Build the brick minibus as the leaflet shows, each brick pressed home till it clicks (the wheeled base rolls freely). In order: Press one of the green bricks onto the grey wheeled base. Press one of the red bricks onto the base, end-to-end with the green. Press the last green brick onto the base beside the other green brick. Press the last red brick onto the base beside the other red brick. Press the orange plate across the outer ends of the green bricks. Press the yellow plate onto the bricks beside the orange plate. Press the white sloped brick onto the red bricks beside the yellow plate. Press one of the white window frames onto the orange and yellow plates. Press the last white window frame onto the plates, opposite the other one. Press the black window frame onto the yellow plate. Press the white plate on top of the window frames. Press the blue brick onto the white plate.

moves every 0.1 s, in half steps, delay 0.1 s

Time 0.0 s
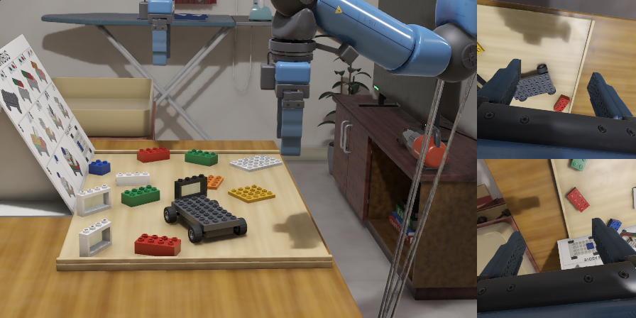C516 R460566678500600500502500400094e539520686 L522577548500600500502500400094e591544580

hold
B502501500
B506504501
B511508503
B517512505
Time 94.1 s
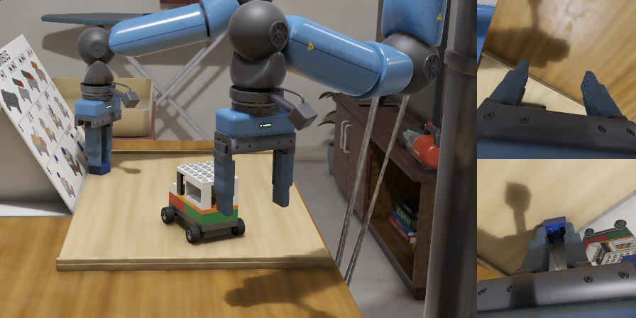C516 R433612636500600500459500409024e506526652 L508587501500600500412500452074e566545553

hold
R510484486500502500500
R521466471500506500500
R533454456500510500500
R542452441500514500500
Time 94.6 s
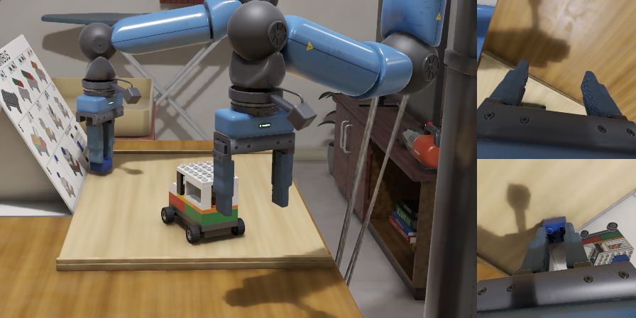C516 R435608633500600500457500410024e510529651 L508587501500600500412500452074e566545553

R555454424500518500500
R565456412499520498500
R567458406499520498500
R567460406500520500500
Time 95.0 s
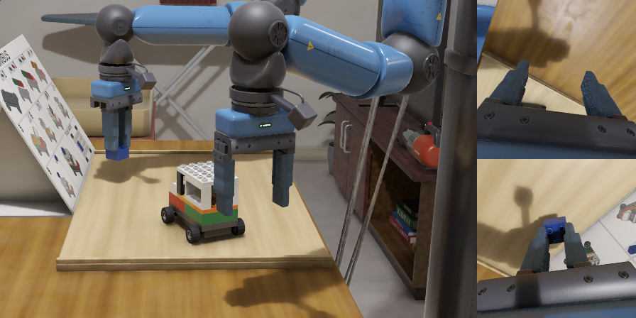C516 R447598617500600500446500416024e520534647 L508587501500600500412500452074e566545553

R567462406500522500500
R568464408499522498500
R567464406499520498500
R567466406499520498500
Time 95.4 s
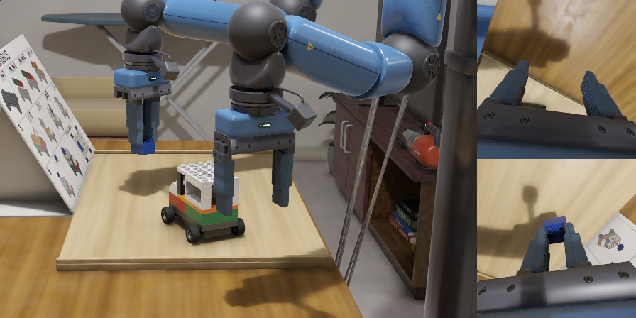C516 R462589596500600500433500426024e527536641 L508587501500600500412500452074e566545553

R566470407499522498500
R566476407498522501500
R568482408498520501500
R567488411499520498500
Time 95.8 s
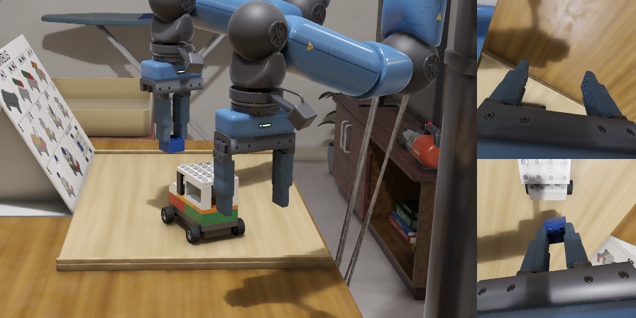C516 R476583575500600500422500438024e531534633 L508587501500600500412500452074e566545553

R559496423499518498500
R546504436500514500500
R533512451500512500500
R523514466498508501500
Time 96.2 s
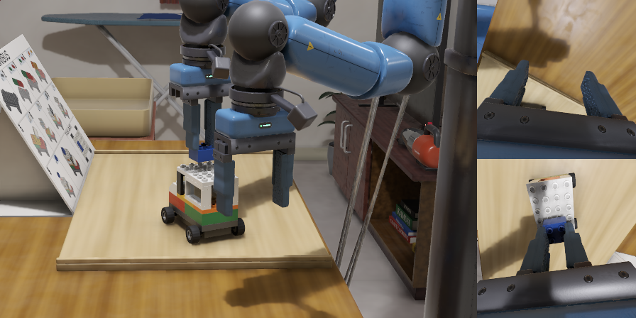C516 R489582558500600501414500449024e533531623 L508587501500600500412500452074e566545553

R513508484
R503502497
R500500500
hold
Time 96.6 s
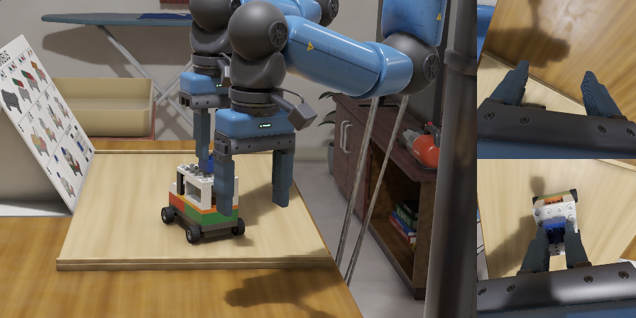C516 R492584553500600500412500452024e534530621 L508587501500600500412500452074e566545553

hold
R500502500
R500504500
R500510500
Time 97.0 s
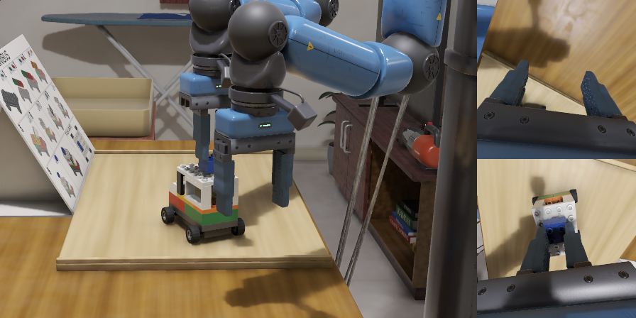C516 R492584553500600500412500452024e534530621 L508587501500600500412500452074e566545553

R500514500
R500514500
R501516502502500499500
R501518502
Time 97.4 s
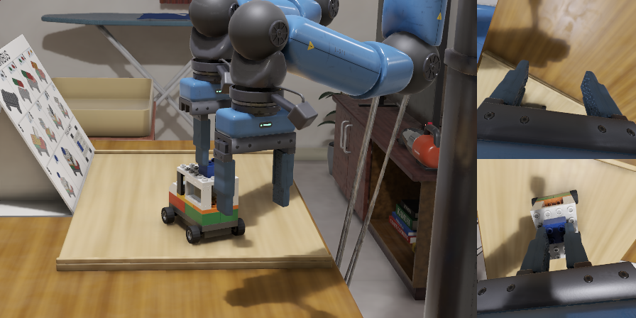C516 R492586553500600500412500452024e534529621 L508587501500600500412500452074e566545553

R501520504
hold
hold
hold
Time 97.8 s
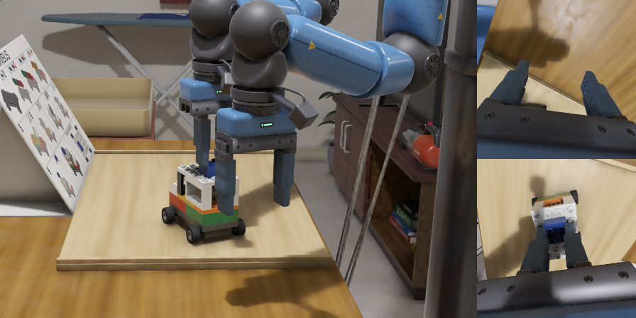C516 R493586552500600500412500452024e534529620 L508587501500600500412500452074e566545553

hold
hold
R500510504
R499500503500500500510
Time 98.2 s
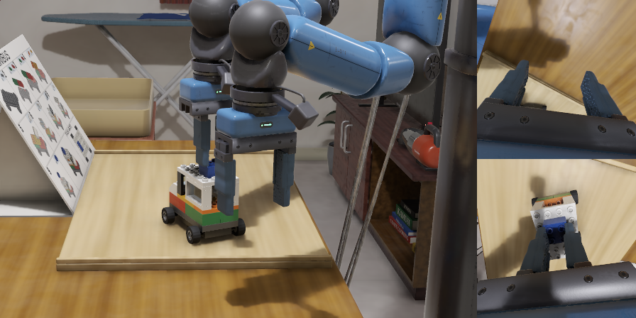C516 R493586552500600500412500452024e534529620 L508587501500600500412500452074e566545553

R501498502
hold
hold
R499496503500500500540
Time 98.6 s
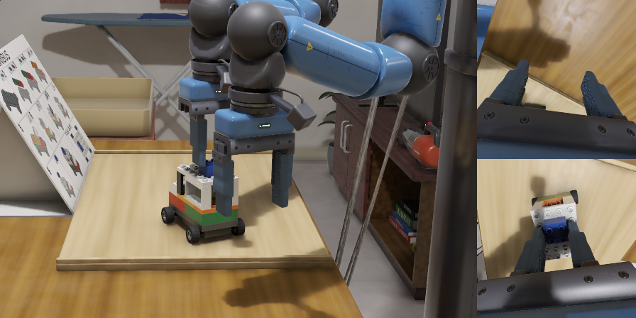C516 R492586553500600500412500452034e534530621 L508587501500600500412500452074e566545553

R492486512500500500540
R484476525500500500540
R475468541500500500531
R469464554
